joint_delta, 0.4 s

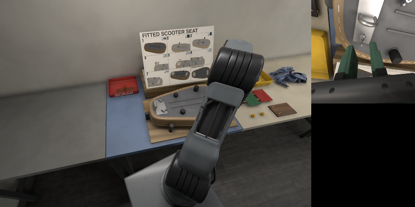R joints 52 29 85 0 66 119, 370 -397 153, 0 1 -100, -16 99 1, 24. Torso joints 456. Base. Camera 9 133 647, 58 -28 -77, -43 -90 0

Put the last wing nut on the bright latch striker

R502445560497494086500 B500500500
